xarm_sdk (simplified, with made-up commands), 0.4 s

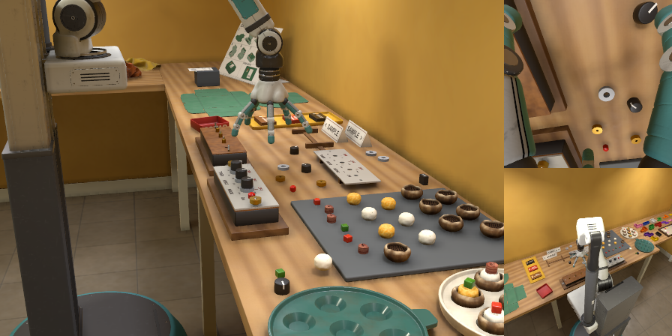R 550 -128 96, 0 2 -100, 37 -93 -1, 158, tips 0 -103 138, 98 -32 139, 67 93 131, -60 83 139, -98 -32 139. Base. Camera 86 -1639 528, 25 91 -32, 96 -27 -1
arm.set_servo_cartesian([549.8, -128.3, 96.3, -179.2, -0.5, 21.6])
arm.set_gripper_position(850)
arm.move_thumb(0.0, -103.1, 138.5)
arm.move_index(98.4, -31.7, 138.5)
arm.move_middle(67.2, 92.8, 131.2)
arm.move_ring(-60.3, 83.3, 138.5)
arm.move_little(-97.6, -31.5, 138.6)
base.move(0.0, 0.0, 0.0)

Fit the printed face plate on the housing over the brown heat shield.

arm.set_servo_cartesian([641.2, -162.2, 95.3, -180.3, -0.3, 69.1])
arm.move_thumb(0.0, -103.5, 137.7)
arm.move_index(99.1, -32.1, 138.2)
arm.move_middle(64.4, 88.6, 134.1)
arm.move_ring(-60.5, 83.8, 138.0)
arm.move_little(-98.2, -32.1, 139.2)
